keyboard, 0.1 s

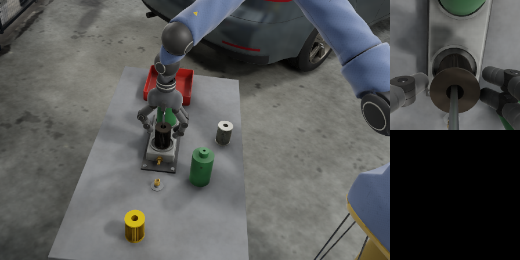R -24 814 934, 0 100 1, 100 0 -4, 65, tips 0 -45 171, 15 43 173, -15 43 173. Base. Camera 928, 7 65 76, 99 -10 0

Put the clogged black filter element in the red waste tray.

> x1
